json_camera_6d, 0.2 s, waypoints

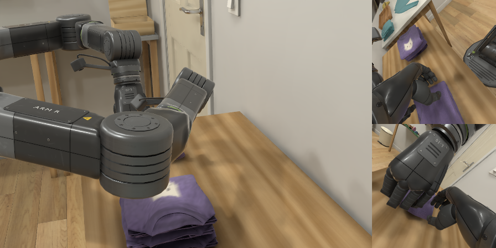R -32 35 1090, -2 81 59, -25 -58 78, 28, tips 15 25 124, 21 69 125, 4 69 125, -12 69 122, -28 71 109. L -134 45 1072, -2 81 59, -24 -57 78, 28, tips 15 -26 124, 21 -68 125, 4 -69 125, -12 -69 122, -28 -71 109. Base. Camera 489, -5 -93 -37
{"right": {"position": [-0.032, 0.035, 1.090], "rotation": [-0.969, 0.134, -0.209, -0.248, -0.575, 0.779], "gripper": 0.028, "thumb": [0.015, 0.025, 0.124], "index": [0.021, 0.069, 0.125], "middle": [0.004, 0.069, 0.125], "ring": [-0.012, 0.069, 0.122], "little": [-0.028, 0.071, 0.109]}, "left": {"position": [-0.134, 0.045, 1.072], "rotation": [-0.970, 0.129, -0.207, -0.243, -0.574, 0.782], "gripper": 0.028, "thumb": [0.015, -0.026, 0.124], "index": [0.021, -0.068, 0.125], "middle": [0.004, -0.069, 0.125], "ring": [-0.012, -0.069, 0.122], "little": [-0.028, -0.071, 0.109]}, "base": [0.000, 0.000, 0.000]}

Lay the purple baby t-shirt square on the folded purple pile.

{"right": {"position": [-0.033, 0.034, 1.092], "rotation": [-0.969, 0.134, -0.209, -0.248, -0.575, 0.779], "gripper": 0.028, "thumb": [0.015, 0.025, 0.124], "index": [0.022, 0.068, 0.125], "middle": [0.004, 0.069, 0.125], "ring": [-0.012, 0.069, 0.122], "little": [-0.027, 0.071, 0.109]}, "left": {"position": [-0.134, 0.044, 1.074], "rotation": [-0.970, 0.129, -0.207, -0.243, -0.574, 0.782], "gripper": 0.028, "thumb": [0.015, -0.025, 0.124], "index": [0.021, -0.069, 0.125], "middle": [0.004, -0.069, 0.125], "ring": [-0.012, -0.069, 0.122], "little": [-0.027, -0.071, 0.109]}, "base": [0.000, 0.000, 0.000]}
